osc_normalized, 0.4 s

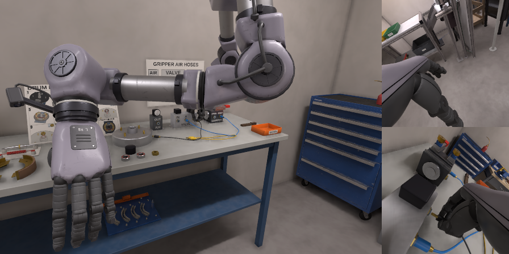R 113 -595 915, 1 0 -100, -87 -50 -1, 8, tips 15 34 124, 21 56 126, 5 57 125, -12 43 56, -28 40 51. L 285 451 1049, 21 0 -98, 58 -80 13, 96, tips 15 12 123, 26 -105 124, 5 -106 125, -16 -106 122, -40 -102 103. Base. Camera 79 724 1281, 5 -95 -30, -100 -6 3

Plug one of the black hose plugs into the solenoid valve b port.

[0.034, -0.044, -0.004, 0.000, 0.000, 0.000, 1.00, 0.000, 0.000, 0.000, 0.000, 0.000, 0.000, 0.000, 0.000, 0.000, 0.000, 0.000, 0.000, 0.000, 0.000, 0.000, 0.000, 0.000, 0.000, 0.000, 0.000, 0.000, -1.00, 0.000, 0.000, 0.000, 0.000, 0.000, 0.000, 0.000, 0.000, 0.000, 0.000, 0.000, 0.000, 0.000, 0.000, 0.000, -0.002, 0.001, -0.001]
